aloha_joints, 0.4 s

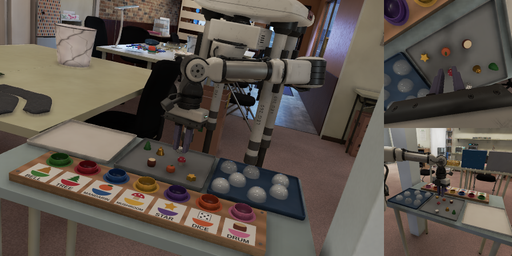R joints -69 101 90 120 -100 -84 -50, 656 67 71, 0 0 -100, 0 -100 0, 19. Torso joints 510. Base. Camera 1405 417 411, -87 -38 -32, -45 88 17
[-1.210, 1.771, 1.579, 2.090, -1.737, -1.467, -0.869, 0.17, 0.510, 0.000, 0.000, 0.000]

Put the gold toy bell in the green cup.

[-1.100, 1.792, 1.586, 2.232, -1.740, -1.425, -1.115, 0.17, 0.511, 0.000, 0.000, 0.000]
